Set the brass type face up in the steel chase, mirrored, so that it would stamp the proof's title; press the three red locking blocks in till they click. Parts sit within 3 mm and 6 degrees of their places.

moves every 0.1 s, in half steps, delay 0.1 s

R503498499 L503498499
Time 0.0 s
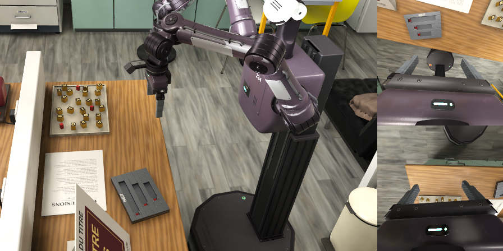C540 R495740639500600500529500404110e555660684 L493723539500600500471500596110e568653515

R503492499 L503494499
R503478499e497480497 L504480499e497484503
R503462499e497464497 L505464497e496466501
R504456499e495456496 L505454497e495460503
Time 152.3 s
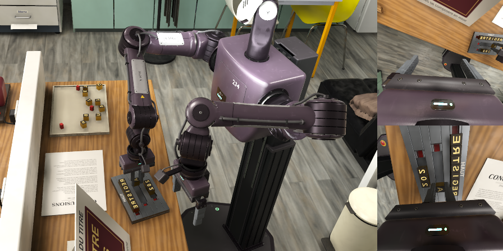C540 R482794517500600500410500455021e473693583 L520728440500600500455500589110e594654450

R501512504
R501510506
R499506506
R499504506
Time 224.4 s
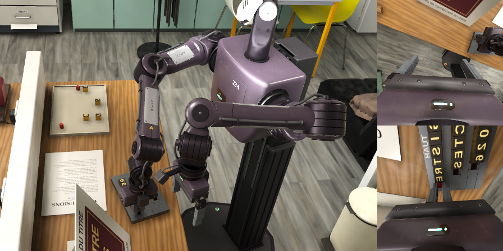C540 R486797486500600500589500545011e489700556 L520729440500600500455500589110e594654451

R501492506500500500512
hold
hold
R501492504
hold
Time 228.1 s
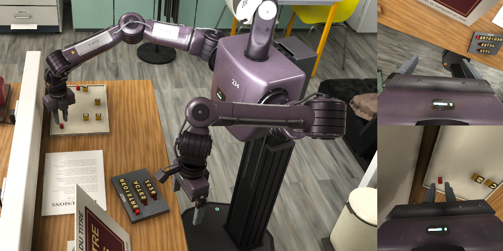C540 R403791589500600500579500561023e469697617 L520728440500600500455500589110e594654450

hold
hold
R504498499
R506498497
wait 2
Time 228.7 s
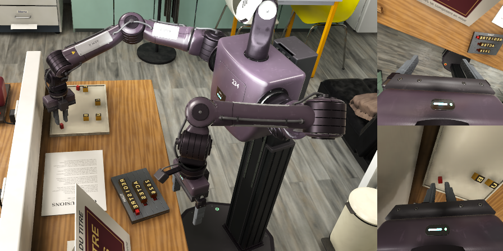C540 R403791588500600500579500561023e469697617 L520728440500600500455500589110e594654450

hold
R502508502500498500500
R503516504500496500500
R504520501500496500500
R504520501
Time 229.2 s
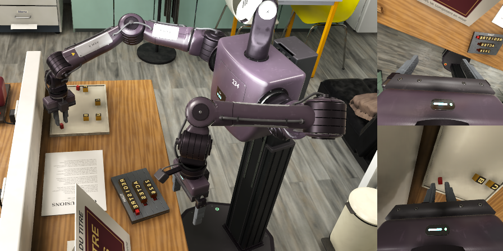C540 R403793589500600500578500563023e469698616 L520728440500600500455500589110e594654450

R504516501
R502510500e498518486
Re496518488
R504502501
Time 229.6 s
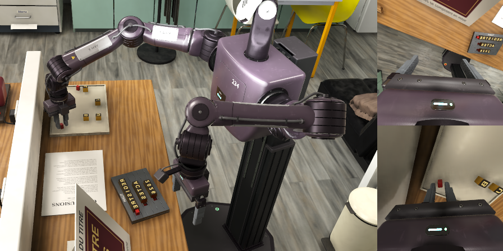C540 R403797588500600500577500563023e468701616 L520728440500600500455500589110e594654450

hold
R504498501
R504498501500500500477
hold
hold
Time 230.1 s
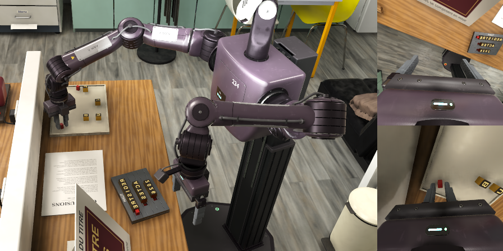C540 R403797589500600500577500563023e468701616 L520728440500600500455500589110e594654450

hold
hold
hold
R502496500
R502488500
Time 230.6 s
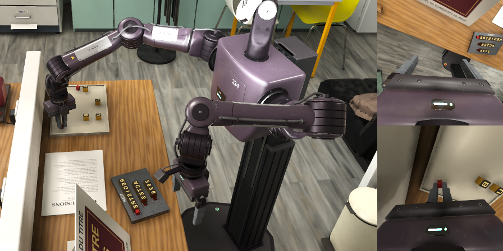C540 R403797589500600500577500563011e468701616 L520728440500600500455500589110e594654450

R504480501
R504470501
R506462499
R513462492
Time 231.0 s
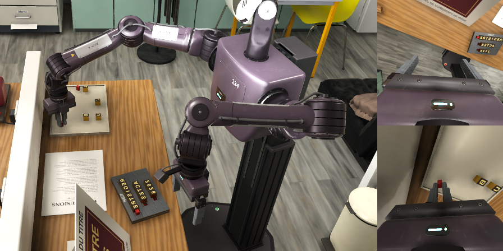C540 R403792588500600500577500563011e469698617 L520728440500600500455500589110e594654450

R523470480500502500500
R544482457500504500500
R563492436500504500500
R580496422500504500500
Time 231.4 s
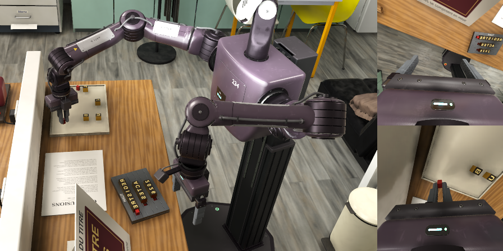C540 R410787581500600500579500562011e470695621 L520728440500600500455500589110e594654450

R589498414500506500500e499496490
R590498412500508498500e497496478
R588498408500506498500e495498466
R588500410500506500500e495490454
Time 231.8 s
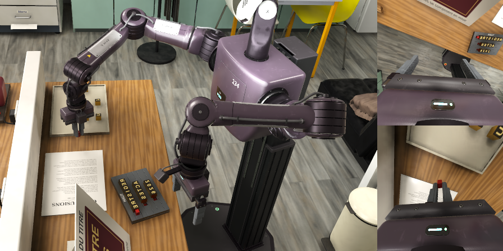C540 R428787562500600500582500558011e469694619 L520728440500600500455500589110e594654450

R590500410500506500500e496488448
R590498412500506498500e497496440
R588498412500506498500e500494431
R588498410498506500500e503492427
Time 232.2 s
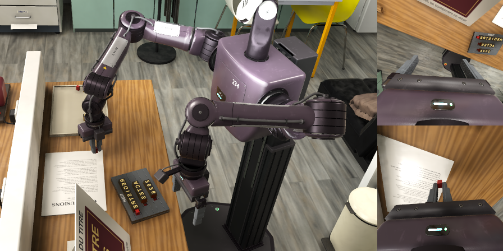C540 R448787542500600501584500554011e469691606 L520728440500600500455500589110e594654450

R588498410498506500500e507498422
R590500412500506500500e512504415
R588500412500506500500e521494408
R588498412500506500500e527494409
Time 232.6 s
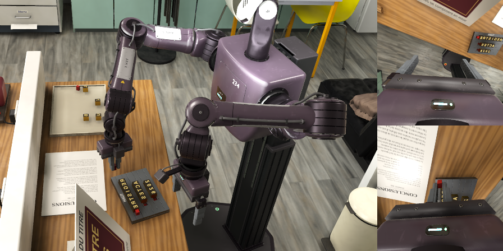C540 R467787522500600500587500550011e472690588 L520728440500600500455500589110e594654450

R586498413498506500500e531508411
R583500419498506498500e536516414
R574502429500506498500e539514422
R555502446
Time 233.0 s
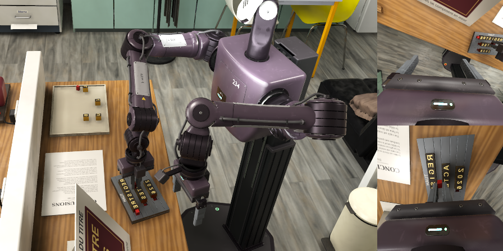C540 R484787505500600500589500546011e477691574 L520728440500600500455500589110e594654450

R535506465498502500500
R518508485
R506508499
R500506502
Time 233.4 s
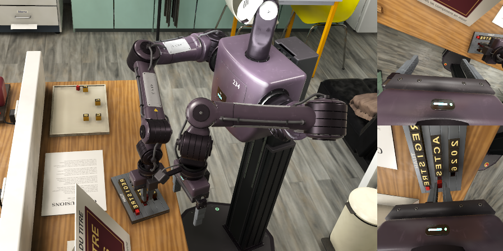C540 R493789496500600500590500545011e482694565 L520728440500600500455500589110e594654450

R500504502
hold
hold
hold
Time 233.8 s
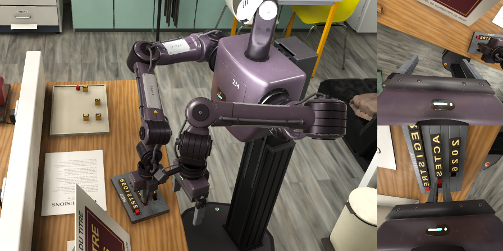C540 R493790495500600500590500545011e482694564 L520728440500600500455500589110e594654450

hold
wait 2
R499498506
hold
hold
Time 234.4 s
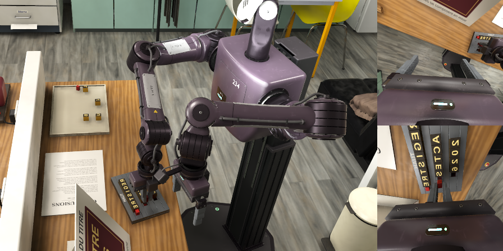C540 R492790496500600500589500545011e482694565 L520728440500600500455500589110e594654450

hold
R501504504
R499512506
R499516506
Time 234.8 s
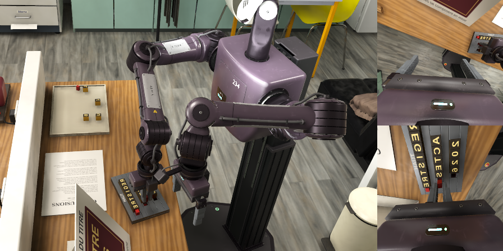C540 R492791496500600500589500545011e482695565 L520728440500600500455500589110e594654450

R499516504
R501514504
R503514504
R503514504
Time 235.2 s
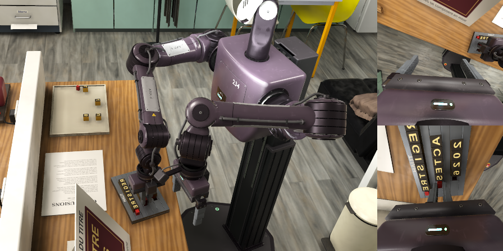C540 R492795497500600500590500545011e482697565 L520728440500600500455500589110e594654450

R500514502
R500514502
R501514504
R501516504500500502500
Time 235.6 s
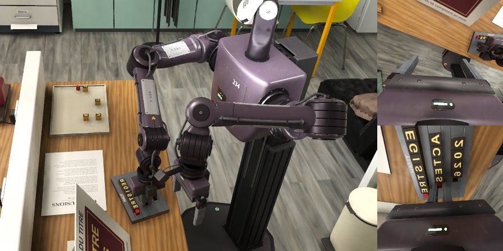C540 R492797496500600500590500545011e482699564 L520728440500600500455500589110e594654450

R501520504
hold
hold
R501512504
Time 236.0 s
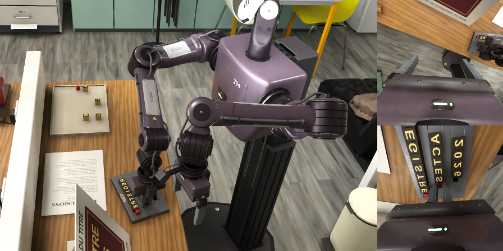C540 R492797496500600500590500544011e482699564 L520728440500600500455500589110e594654450

R501506506
R501498506
R501492506
hold
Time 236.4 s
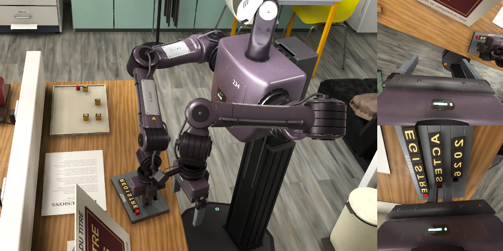C540 R492797496500600500590500545011e482699564 L519729440500600500455500589110e594654450

hold
R501492504500500500512
hold
hold
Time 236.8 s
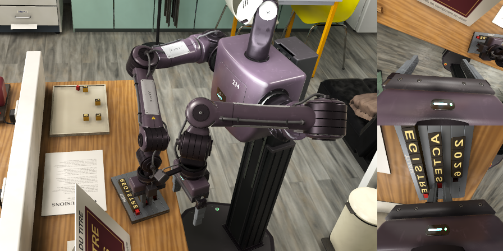C540 R492797496500600499590500544011e482699565 L520728440500600500455500589110e594654450

hold
hold
hold
R500496502
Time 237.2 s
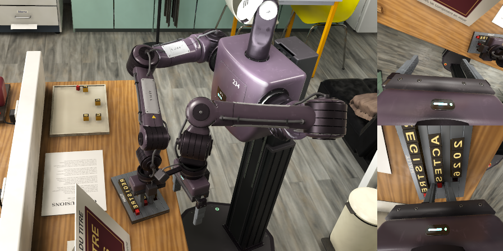C540 R492796496500600500590500544023e482698565 L520728440500600500455500589110e594654450

R501488504
R501478506
R499470508
R491468522500496500500e492478515
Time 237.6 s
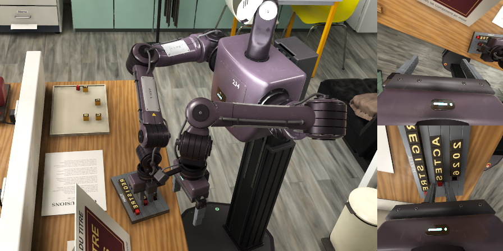C540 R492792497500600500590500545023e481696566 L520728440500600500455500589110e594654450

R478472546500492500500e481476535
R462482574500488500500e468478561
R448490599500486500500e460480589
R442496614500482500500e462484602
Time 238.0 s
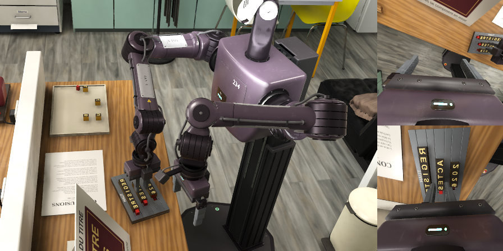C540 R485788509500600500586500551023e477692574 L520728440500600500455500589110e594654450

R441498620500480500500e471484607
R439500620500482500500e481486606
R439500622502482500500e490488609
R439498622502480500500e499490605
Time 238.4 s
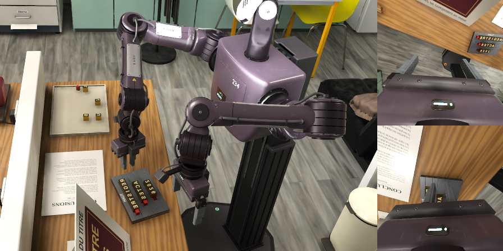C540 R470788538500600500577500564023e470687605 L520728440500600500455500589110e594654450

R439498620500480500500e507492606
R437500620500482500500e515496601
R437500622502482500500e522498594
R437498620500480500500e526514593
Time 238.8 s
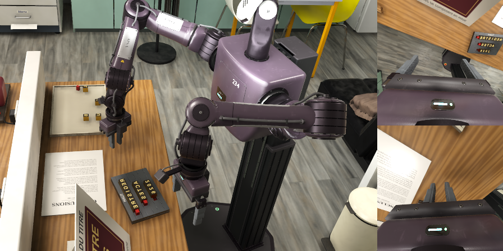C540 R456788565500600500567500574023e473686629 L520728440500600500455500589110e594654450

R439498620500480500500e529524589
R439500622502480500500e531518574
R439500620502480502500e531510560
R438498618500480502500e530514552
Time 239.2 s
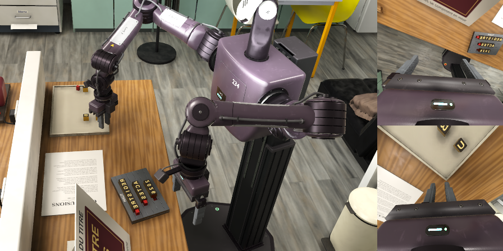C540 R443788588501600500556500583023e479689644 L520728440500600500455500589110e594654450

R437498620500480500500e527520545
R437498620500480500500
R438498618502480502500
R438498618502480502500
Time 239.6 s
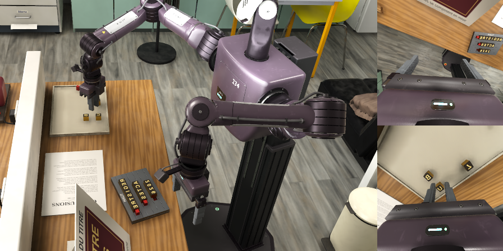C540 R427788618501600500541500591023e486693656 L520728440500600500455500589110e594654450

R438498618500480502500
R440500616500482502500
R442500614502482502500e473518470
R447500597502482502500
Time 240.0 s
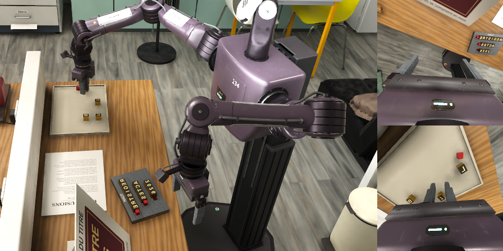C540 R415788641500600499530500595023e485694655 L519728440500600500455500589110e594654450

R462506574500486500500
R474506546500492502500
R489506520502496502500
R499504506
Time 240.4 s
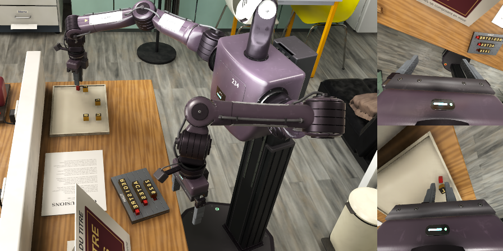C540 R407790655500600500522500598023e479698648 L519728440500600500455500589110e594654450

R504504499e495512493
R504502499e495512497
hold
hold
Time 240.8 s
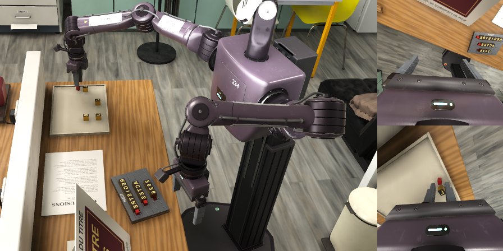C540 R407791656500600500521500598023e479700647 L519728440500600500455500589110e594654450

hold
hold
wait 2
R505496495
hold
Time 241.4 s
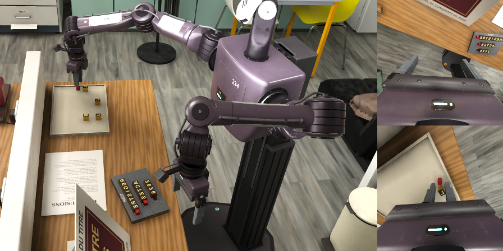C540 R407791656500600500521500598023e479700647 L519728440500600500455500589110e594654450

hold
R506498497
R506506497500502500500
R508514499500504500500
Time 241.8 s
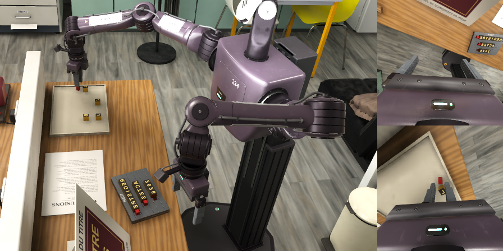C540 R407791655500600500521500598023e479700647 L519728440500600500455500589110e594654450

R506520499
R504520499
R504514497
R504508497
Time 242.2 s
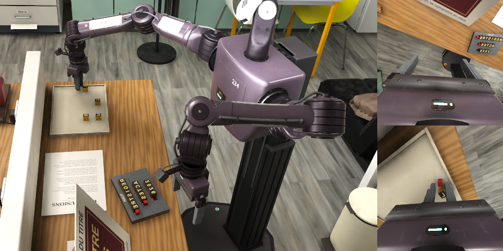C540 R408796655500600500523500597023e479702647 L519728440500600500455500589110e594654450

R504504499
hold
hold
R502496500500500500477
hold
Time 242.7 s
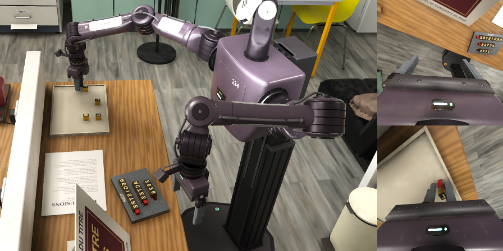C540 R408797655500600500523500597023e478703646 L519728440500600500455500589110e594654450

R504498497
hold
hold
hold
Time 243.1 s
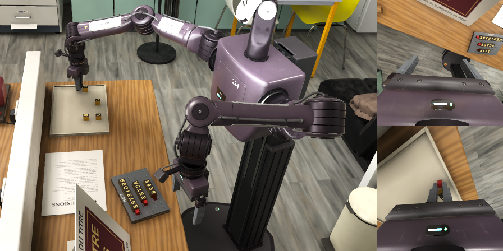C540 R408797655501600500523500597011e478703646 L519728440500600500455500589110e594654450

R504496499
R504488499
R504478499
R504468499
R506462497
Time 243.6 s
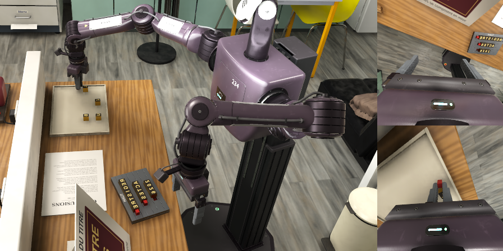C540 R408795655500600500523500597011e479702647 L519728440500600500455500589110e594654450

R512462486500502500500
R520468471500506500500
R536482444500510500500
R551492420500512500500
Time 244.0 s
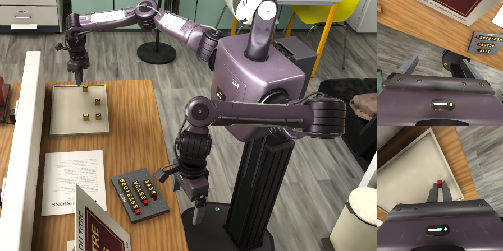C540 R410787650500600500526500597011e483698653 L519728440500600500455500589110e594654450

R563496402500516500500
R569496391500518500500
R570498387498518500500e507496507
R570498385498518498500
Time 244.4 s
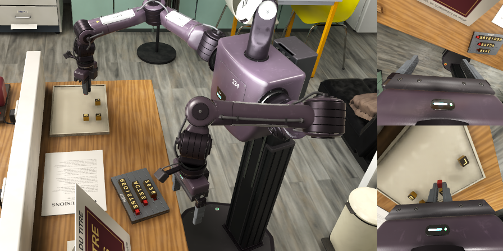C540 R424787628499600501538500593011e488698659 L520728440500600500455500589110e594654450

R572498386498518498500
R572500386500518498500
R570500387500520500500
R570500385500520500500e465490457
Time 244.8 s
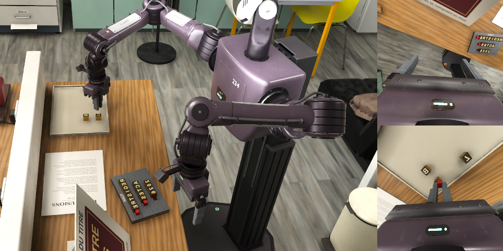C540 R439787603500600500550500586011e485697655 L520728440500600500455500589110e594654450

R570498387498518498500e462488445
R570498387498518498500e460480433
R571498389500518500500e459478423
R571498389500520500500e458484409
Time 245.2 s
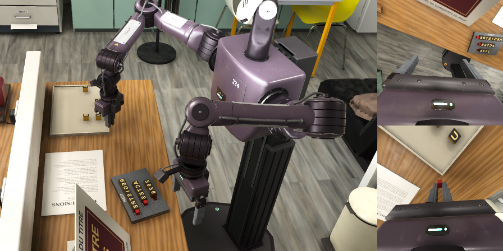C540 R452787581500600500561500579011e479695646 L520728440500600500455500589110e594654450

R570498387500520498500e461482401
R570500387500518498500e468482391
R571500391500518500500e477490386
R571498389498520500500e487498383
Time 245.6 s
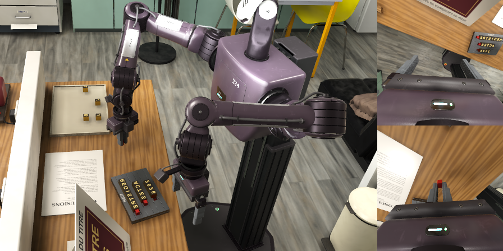C540 R470787553500600501573499569011e470690618 L520728440500600500455500589110e594654450

R569496389498520500500e498492377
R569498391500518500500e508492376
R569500389498518500500e517506380
R569500389498518500500e527508383
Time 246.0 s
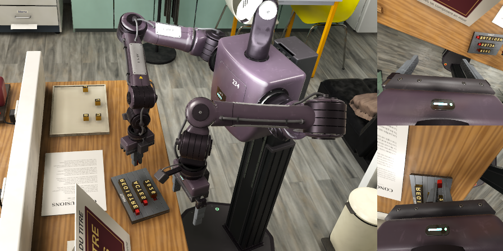C540 R483787531500600501581500559011e470689598 L520728440500600500455500589110e594654450

R564500398500518500500e540494387
R557500409498516500500e544500401
R545502431498512500500e534510430
R528506458498508500500e524510456
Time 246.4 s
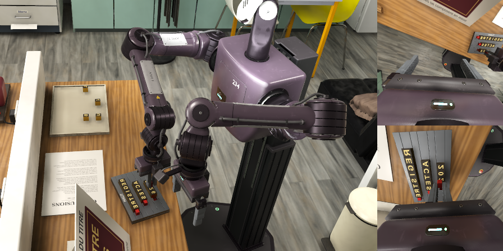C540 R498787506500600501588500547011e480690570 L520728440500600500455500589110e594654450

R514508482e513512476
R504508497e504512489
R500506502e501506496
R501504504
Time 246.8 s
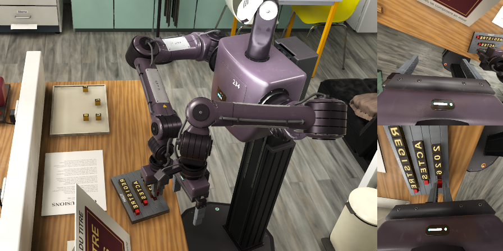C540 R501789501500600500590500544011e481691567 L520728440500600500455500589110e594654450

hold
hold
R500498502
hold
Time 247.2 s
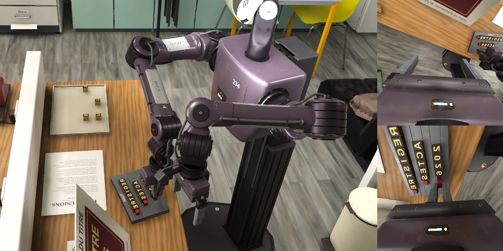C540 R501790501500600500590500544011e481691567 L520728440500600500455500589110e594654450

hold
hold
R501500504
R499500506
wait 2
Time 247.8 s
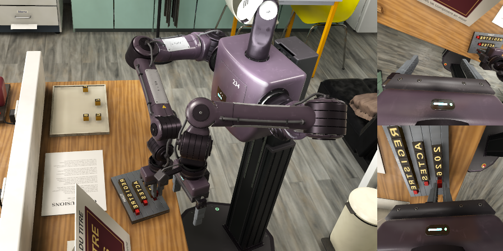C540 R500790502500600500590500545011e481692567 L520728440500600500455500589110e594654450

hold
R501504506
R499510508
R499514506
R499516504
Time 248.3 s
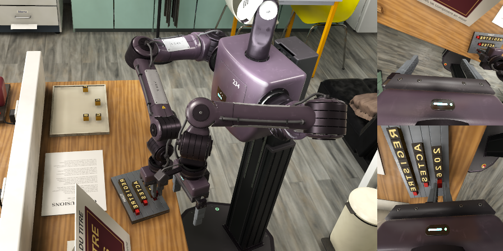C540 R500791503500600500590500545011e480693568 L520728440500600500455500589110e594654450

R501516504
R501516504
R501514504
R503514504
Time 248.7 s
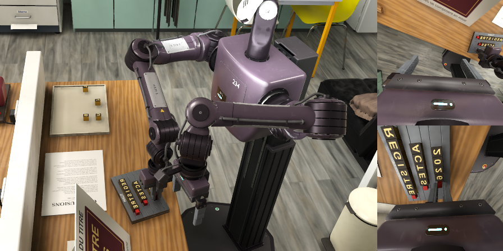C540 R500795503500600500590500545011e480695567 L520728440500600500455500589110e594654450

R502514502
R501514504
R501516504
R501520504
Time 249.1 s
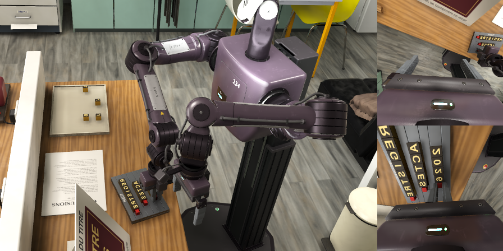C540 R500797503500600500590500545011e481696567 L520728440500600500455500589110e594654450

hold
hold
R501512504
R501506504
